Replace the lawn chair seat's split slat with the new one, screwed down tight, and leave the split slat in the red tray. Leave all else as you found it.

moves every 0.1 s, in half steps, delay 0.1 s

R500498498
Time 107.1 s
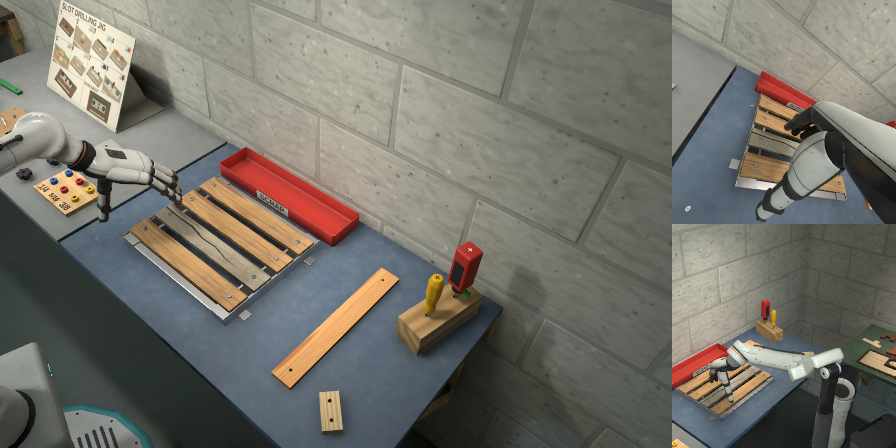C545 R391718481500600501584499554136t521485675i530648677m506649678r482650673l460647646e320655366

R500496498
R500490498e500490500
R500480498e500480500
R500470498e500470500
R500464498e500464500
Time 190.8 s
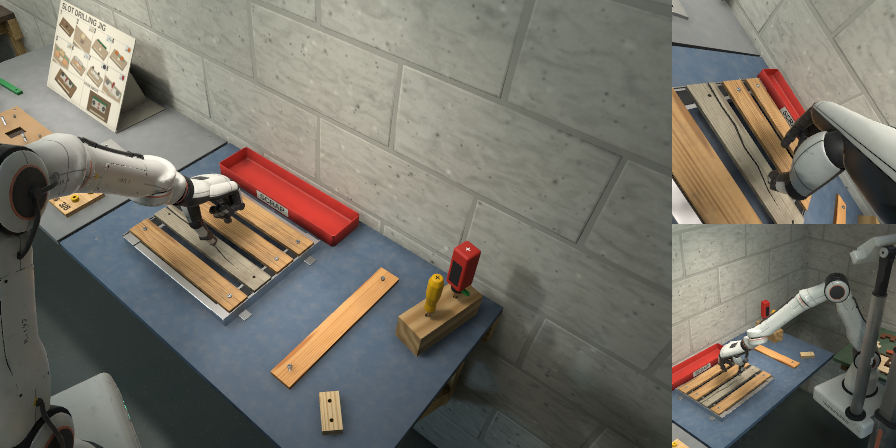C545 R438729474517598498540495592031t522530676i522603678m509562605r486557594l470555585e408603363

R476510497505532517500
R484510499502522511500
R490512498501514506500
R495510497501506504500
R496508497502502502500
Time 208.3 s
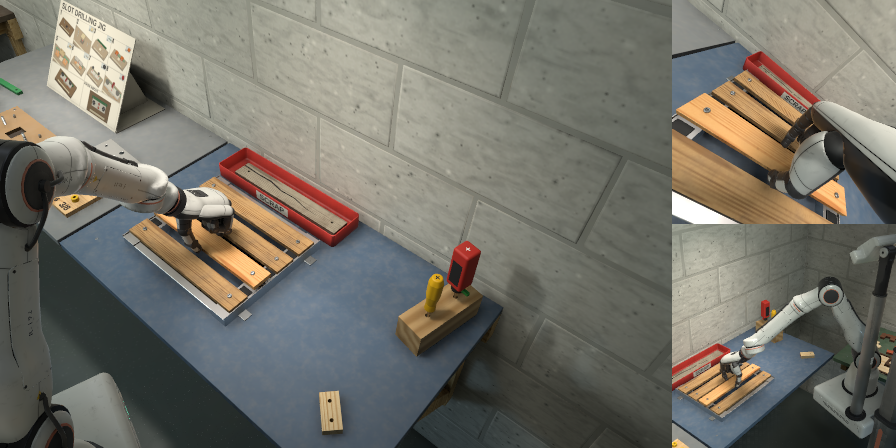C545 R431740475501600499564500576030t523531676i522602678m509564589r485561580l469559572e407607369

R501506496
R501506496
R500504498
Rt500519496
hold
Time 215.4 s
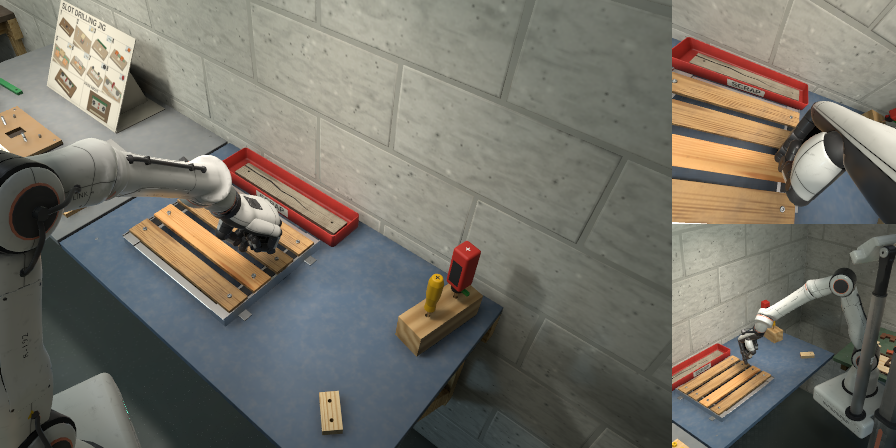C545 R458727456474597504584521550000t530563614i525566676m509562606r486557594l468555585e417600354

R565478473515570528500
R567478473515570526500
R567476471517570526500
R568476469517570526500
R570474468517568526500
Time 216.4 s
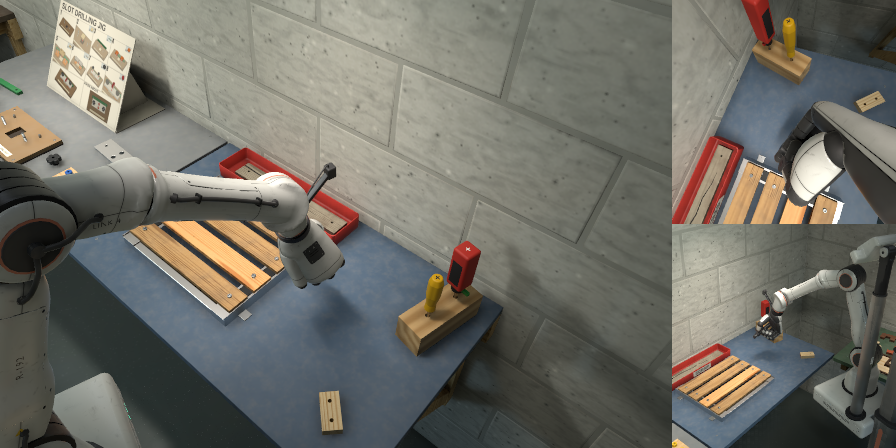C545 R499711443484565574557567453000t530563614i525566676m509562606r486557594l468555585e424598344

R599462455514550513500
R600460453511538508500
R599462455507528504500
R600460453504522499500
R600460453503516495500
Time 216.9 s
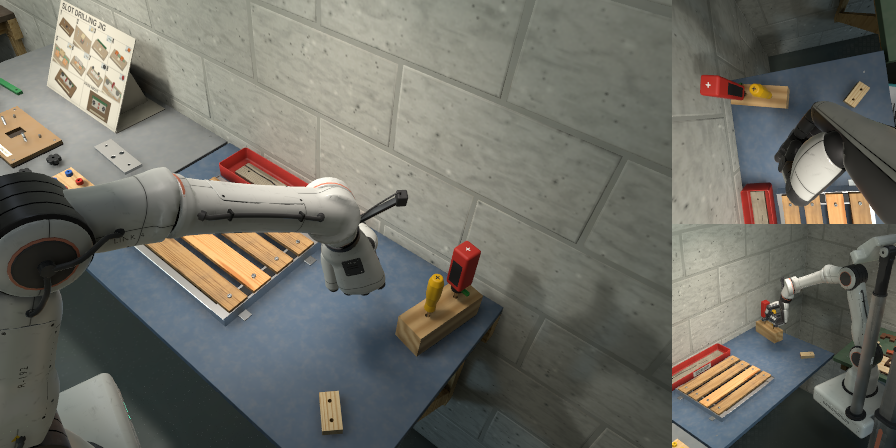C545 R528701432512555583525579444000t530563614i525566676m509562606r486557594l468555585e431599341

R602462450502510492500
R603470448502506492500
R601482447500500492500
R601500447497494495500
R597528457496486497500
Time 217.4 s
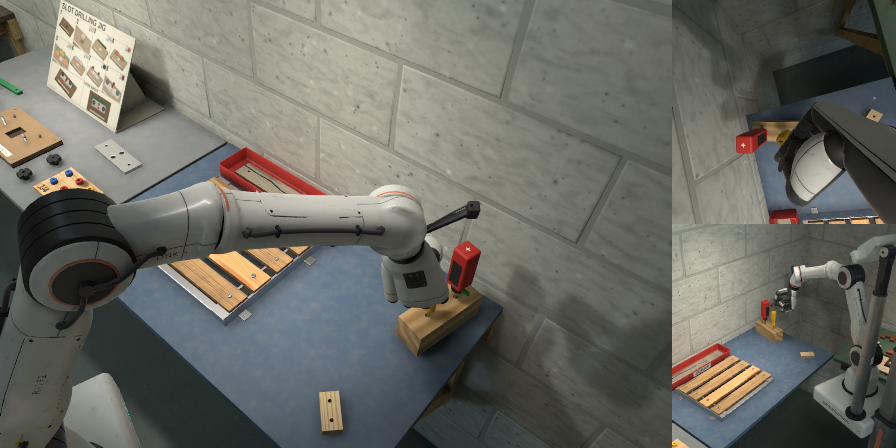C545 R557692418520553582525578443000t530563614i525566676m509562606r486557594l468555585e442604340

R590560468498476498500
R579582482499470496500
R571592492498466491500
R559592502499466487500
R543582511499470485500
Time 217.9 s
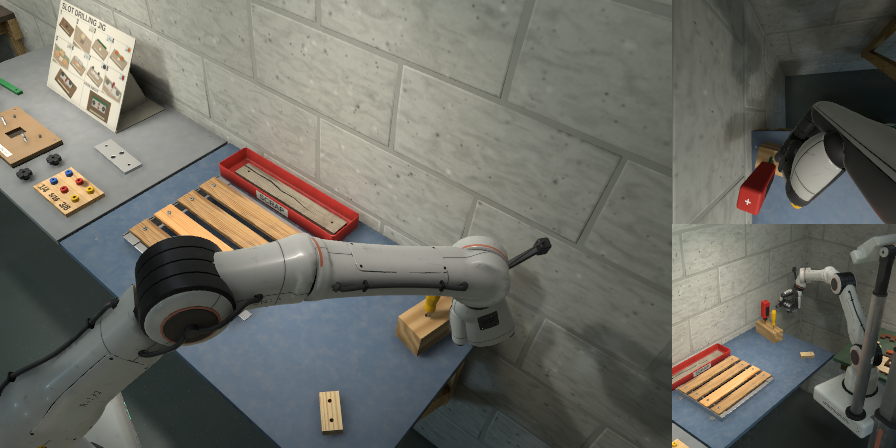C545 R581709410501556583540576448000t530563614i525566676m509562606r486557594l468555585e467624342

R521558517500480488500
R501536525500490492500
R491516523499496494500
hold
hold
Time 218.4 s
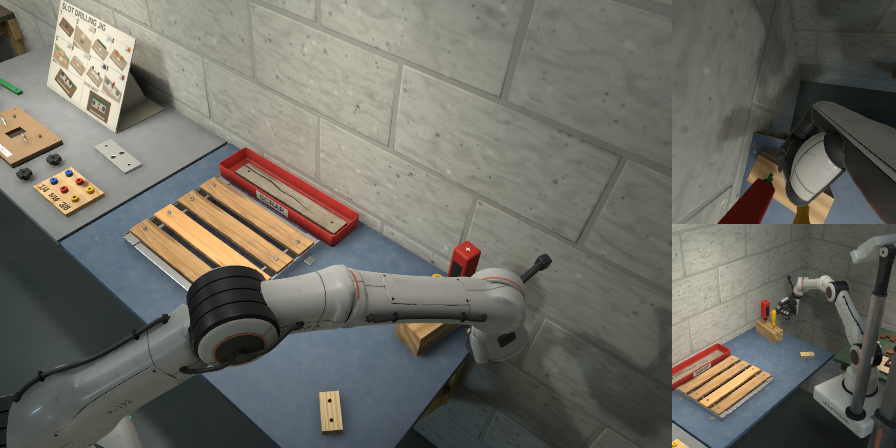C545 R586724414490557581555571456000t530563614i525566676m509562606r486557594l468555585e475636344

hold
hold
hold
R496498501
R495498503
hold
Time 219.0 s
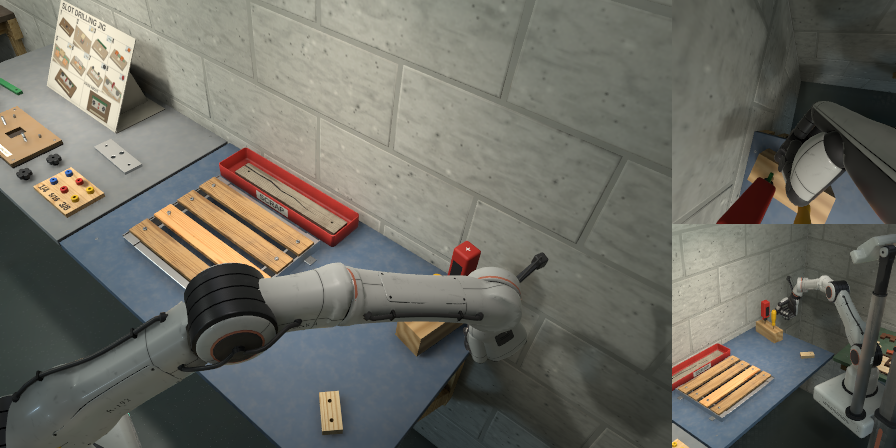C545 R586724415491558581555571456000t530563614i525566676m509562606r486557594l468555585e475636345

hold
hold
R490498508
R484500517
R481500521
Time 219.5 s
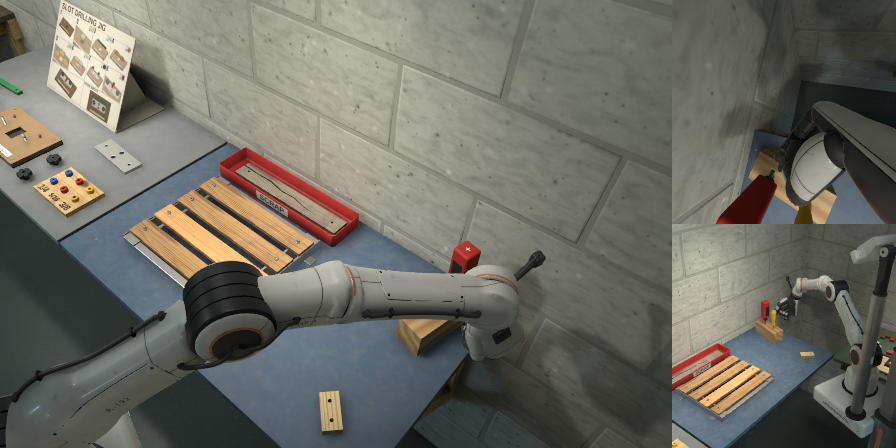C545 R584725417490557581555571456000t530563614i525566676m509562606r486557594l468555585e475635345

R484498517
R487498514
R490498510
R490498508
R490498508
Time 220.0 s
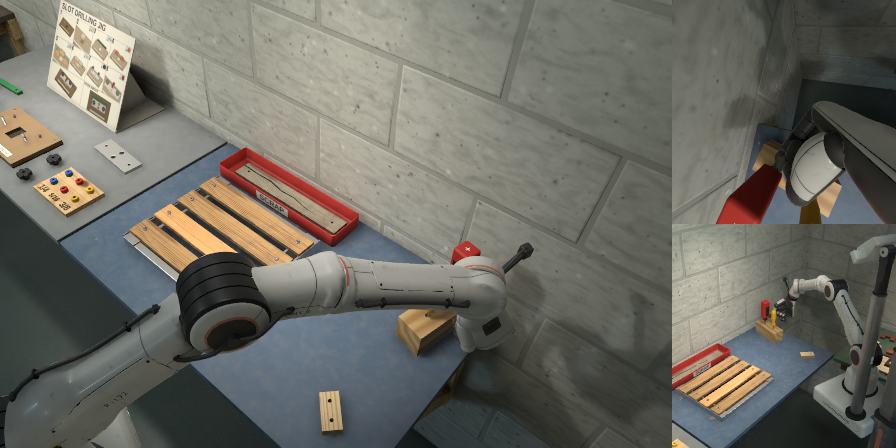C545 R581725421491558581555571456000t530563614i525566676m509562606r486557594l468555585e473634347

R490498510i499502501
R490498510
hold
R498498498i500499500
R509500488i500498499
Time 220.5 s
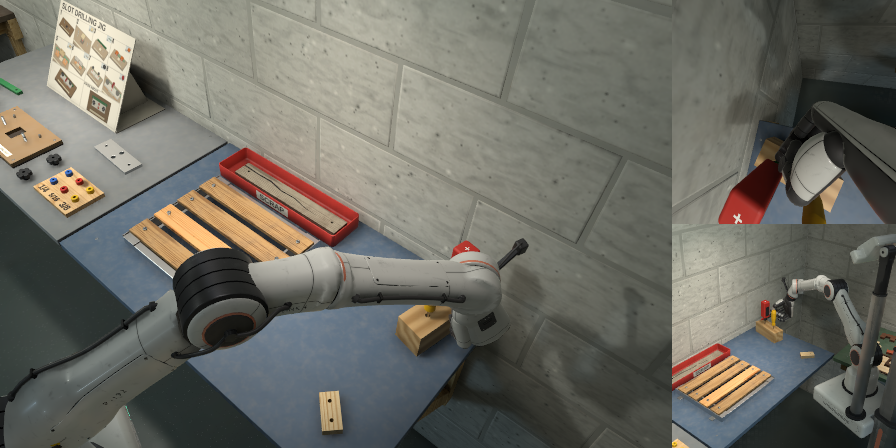C545 R580725423491558581555571456000t530563614i524569677m509562606r486557594l468555585e472633348

R517498475i500499500
R521494470500496498500
R517486475499492494500
R513472486494484489500
R507456495490474481500
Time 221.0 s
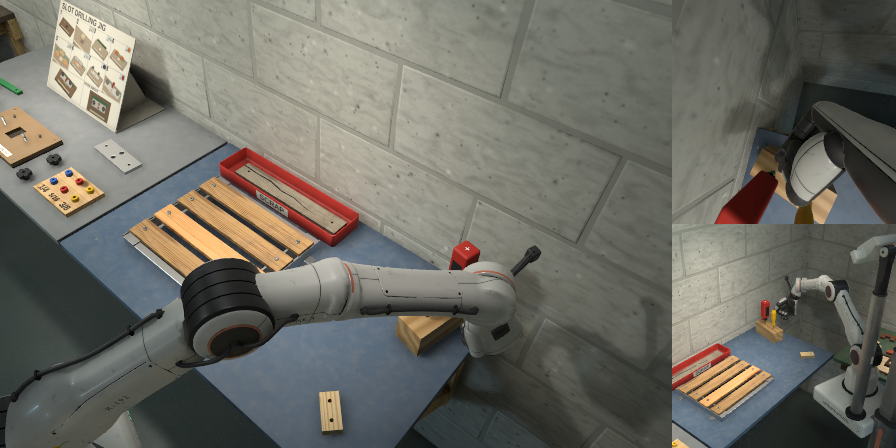C545 R584723417489559580559569458000t529563614i525566676m509562606r486557594l468555585e474635346

R504440501485464472500
R503430505482456468500
R503422507479450463500
R501420506475446462500
R498418508472446459500
